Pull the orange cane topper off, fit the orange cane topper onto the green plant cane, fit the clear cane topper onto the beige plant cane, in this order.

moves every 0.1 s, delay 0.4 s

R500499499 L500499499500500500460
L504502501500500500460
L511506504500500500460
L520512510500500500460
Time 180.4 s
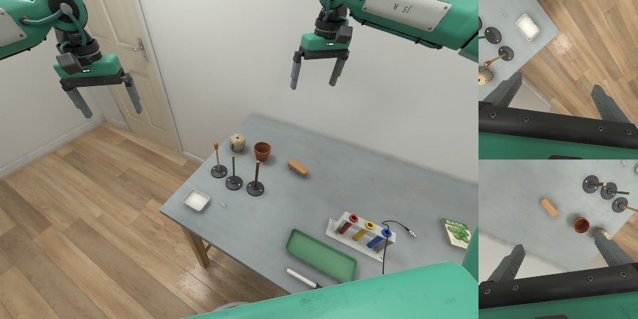C547 R552570384501600500402501482110e616527317 L419572353500600500402500482110e362532280

L530519516500500500473
L537524520
L540525521
R500499498 L540526521e532510529
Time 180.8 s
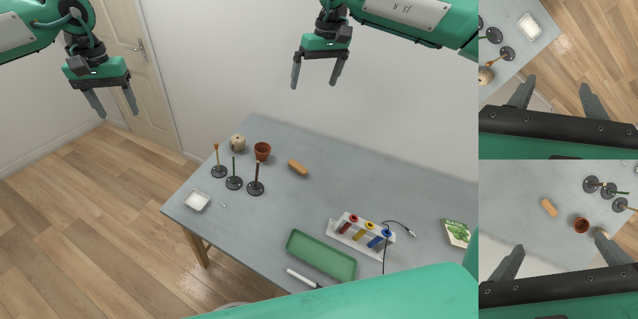C547 R552570384501600500402501482110e616527317 L423574355500600500402500482059e364532282

L540526521e535509528
L540526521
L540526521
L540526522
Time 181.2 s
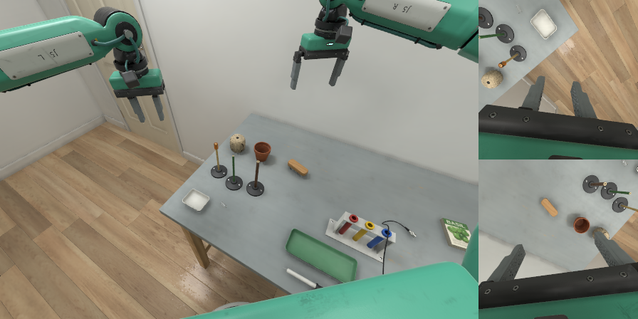C547 R552570384501600500402501482110e616527316 L439584364500600499402499482042e374535293

L540527522
L537530520501501499500
L532535517
L524540513
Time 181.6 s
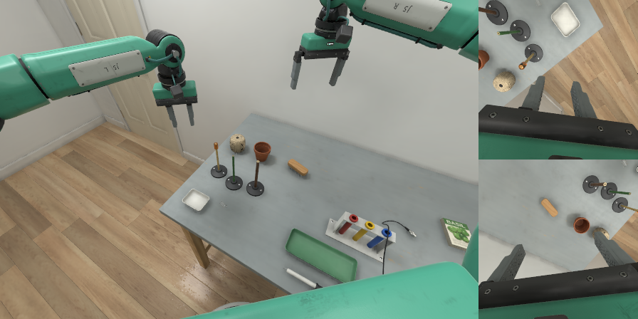C547 R552569384501600500402501482110e616527316 L457596374499600499402499482042e390540305

L515545507
L507540503
L501531500
L499522499
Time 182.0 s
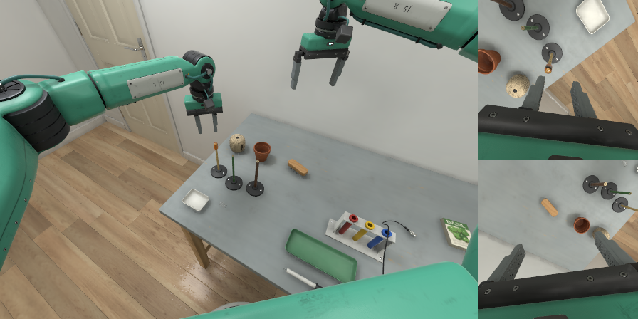C547 R552570384501600500402501482110e616527316 L473611383500600499402500483042e407548314

L499516499
L499511498
hold
hold
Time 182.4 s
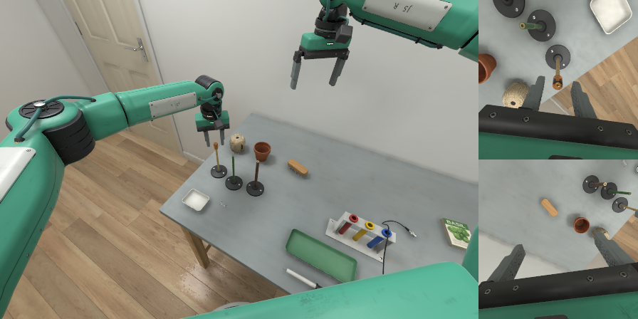C547 R552570383501600500402501482110e616527316 L476628385500600500402500483042e413558316

hold
hold
hold
L499498498
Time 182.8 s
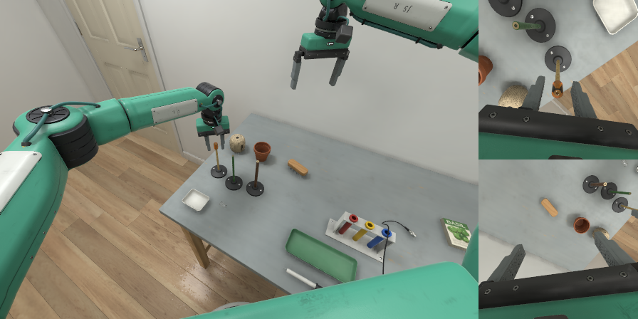C547 R552570384501600500402500482110e616527316 L476632385500600500402500483042e413561316

L498497498
hold
L499499498
hold
L499499499500500500460
L500499499500500500460
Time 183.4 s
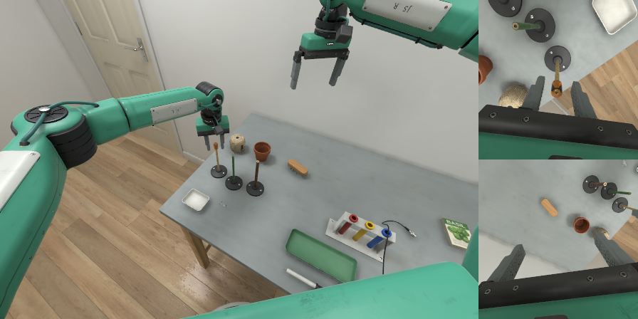C547 R552570384501600500402500482110e616527316 L475631385500600500402500483042e413561316

L502499499500500500463
hold
hold
hold
hold
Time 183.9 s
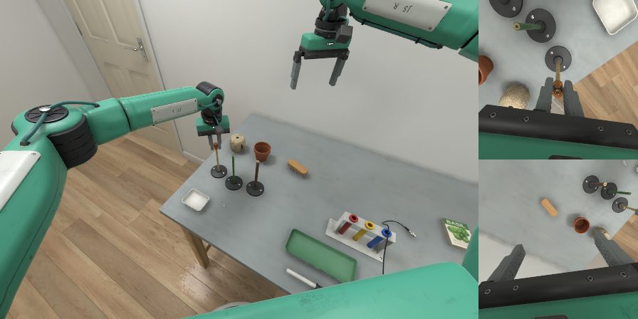C547 R552570384501600500402500482110e616527316 L476631385500600500401500483015e413561316

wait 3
L500500499
hold
hold
L500495499
L500491498
L500487498
L500485498
Re497501503 L500484498e503491501
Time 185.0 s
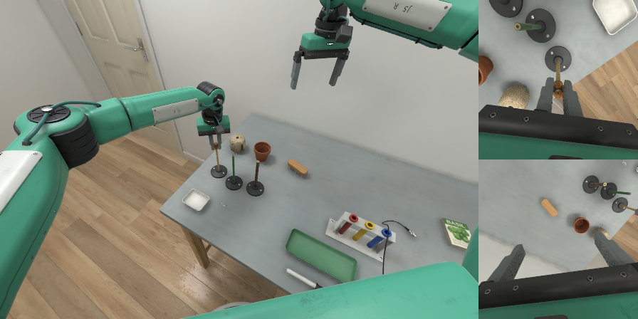C547 R552569384501600500402501482110e616527316 L476631385500600500402500483015e414561316

L501485498
L506483493
L513483485
L521488479
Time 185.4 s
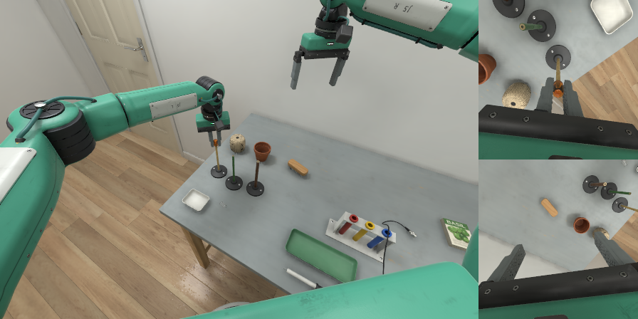C547 R552569383501600500402501482110e616527316 L476626385500600500402500483015e413559316

L526495475
L527501474
L524504476
L516508483
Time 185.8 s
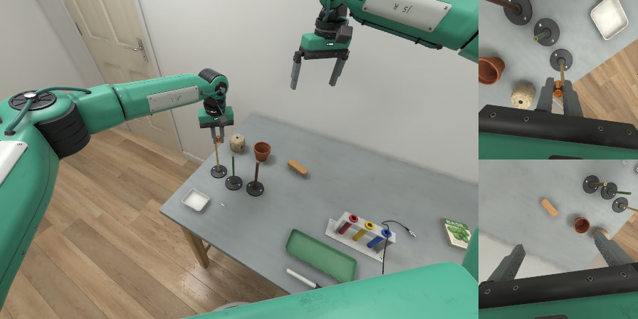C547 R552570384501600500402500482110e616527316 L481620381500600500402500483015e413554316

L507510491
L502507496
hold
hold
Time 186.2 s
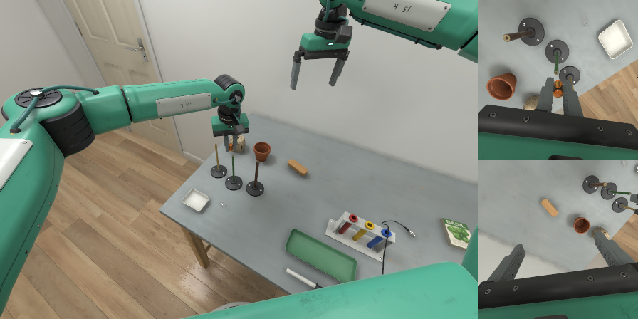C547 R552570384500600500402500482110e616527317 L492621371500600500402500483015e416553316

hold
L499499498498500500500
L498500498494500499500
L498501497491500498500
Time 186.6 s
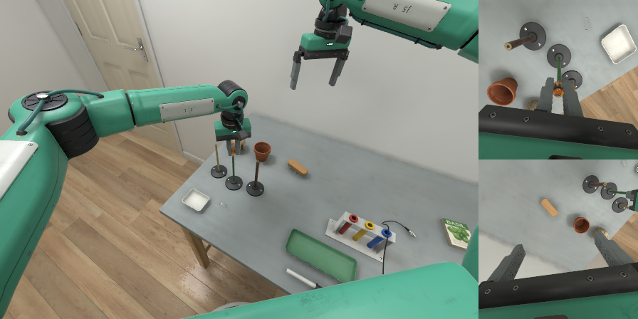C547 R552570384501600500402501482110e616527316 L493624369500600500402500483015e417555316

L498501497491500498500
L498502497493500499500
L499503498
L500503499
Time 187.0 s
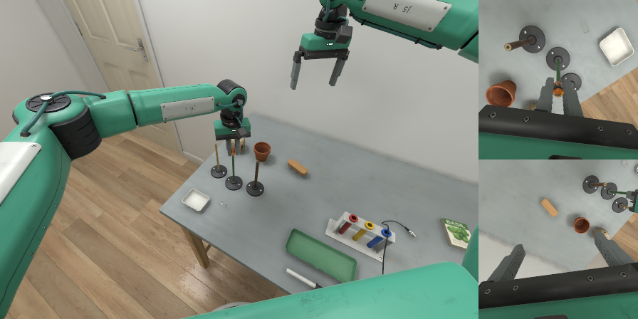C547 R552570384501600500402500482110e616527317 L493624369501600494402500483015e418556317

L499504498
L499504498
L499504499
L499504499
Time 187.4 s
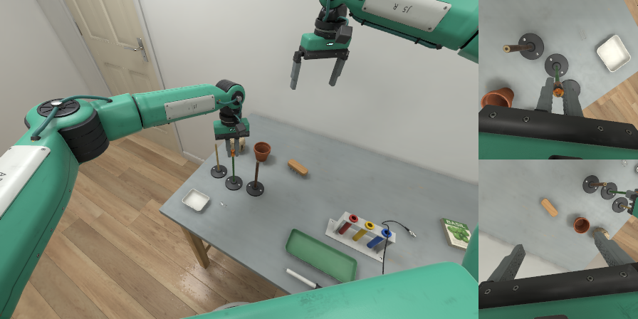C547 R552570384501600500402501482110e616527316 L493625369502599485402500483015e420559317

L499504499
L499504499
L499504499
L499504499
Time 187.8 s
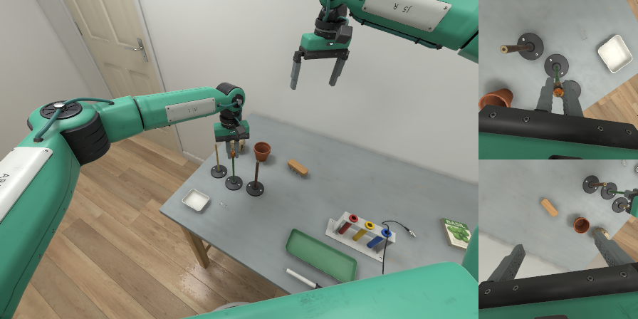C547 R552570384501600500402500482110e616527316 L493627369502599485402500483015e420560317

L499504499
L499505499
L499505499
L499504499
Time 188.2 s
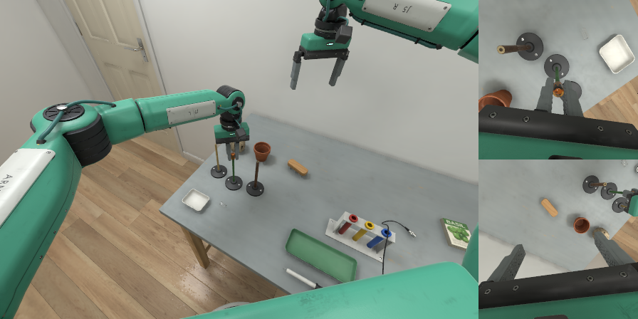C547 R552570384501600500402500482110e616527317 L493629369502599485402500483015e420561317

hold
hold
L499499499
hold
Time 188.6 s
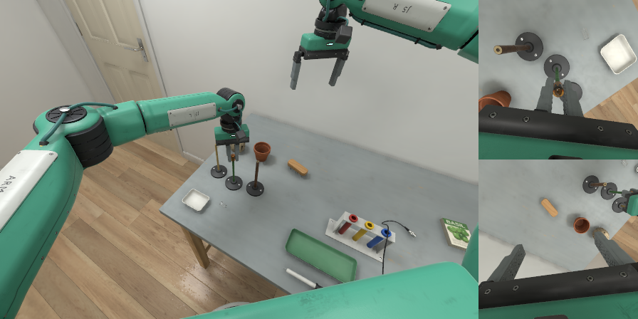C547 R552570384501600500402500482110e616527317 L493631369502599485402500483015e420562317

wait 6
L499499499500500500527
hold
hold
hold
L499497498
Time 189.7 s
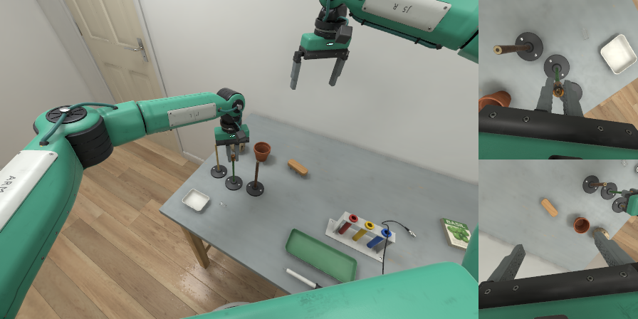C547 R552570384501600500402500482110e616527317 L493631369502599485402500483017e420562317

L499492499
L499484500501499500500
L498474500504496500500
L497468496507493501500
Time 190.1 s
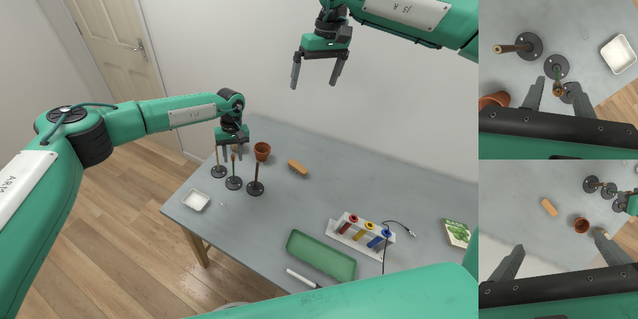C547 R552570384501600500402500482110e616527316 L493631369502599485402499483042e420562317

L495474483510490503500
L493486472512489503500
L492501466512488504500
L492513465512488504500
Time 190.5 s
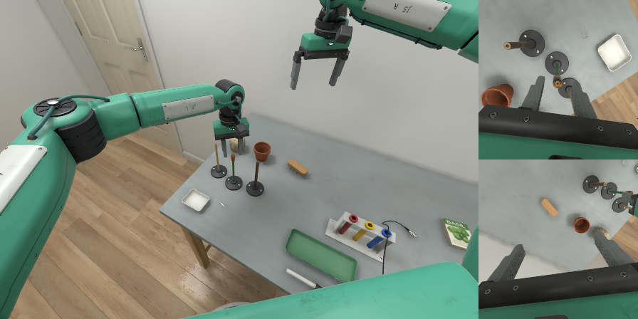C547 R552570384500600500402500482110e616527316 L492623369502599489402500479042e419558317

L493522467512488505500
L493525470511488506500
L494529473511488506500
L494533478511488506500
